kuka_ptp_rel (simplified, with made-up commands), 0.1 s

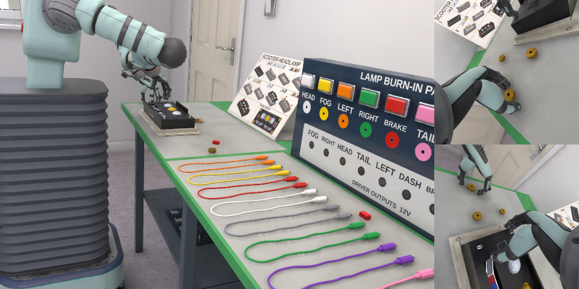R joints 70 35 -81 120 55 -87 100, 392 23 73, 0 0 -100, 85 53 0, 60, tips 13 3 104, 17 76 106, 4 76 105. L joints 73 71 -107 125 22 -45 97, 398 203 13, 0 0 -100, -87 50 0, 42, tips 13 -13 105, 17 -66 105, 3 -67 105. Torso joints 245. Base. Camera 22 -1431 381, 38 87 -31, 92 -38 7

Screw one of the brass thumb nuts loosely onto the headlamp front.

R: GRIP(60.4)
L: GRIP(36.5)
L: SET_thumb({thumb_x -0.3, thumb_y -3.5, thumb_z -0.1})
L: SET_index({index_x 0.0, index_y 1.3, index_z -0.2})
